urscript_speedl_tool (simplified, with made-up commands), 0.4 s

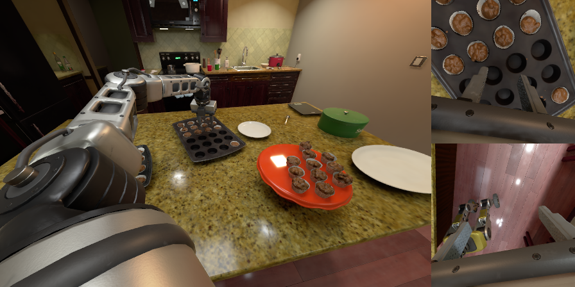R 429 44 -188, 0 100 0, 65 0 -76, 110. L -49 339 654, 5 98 22, 97 0 -24, 49. Base. Head 49 35. Camera 441, 0 58 81, 100 0 0

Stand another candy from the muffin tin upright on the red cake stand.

right: speedl(in_tool([0.000, 0.000, 0.000, 0.00, 0.00, 0.00]), a=5)
right: rq_move(0)
left: speedl(in_tool([0.055, -0.125, 0.086, 0.00, 0.02, 0.00]), a=5)
left: rq_move(140)
set_base([0.000, 0.000, 0.000])
set_head([0.00, 0.00])
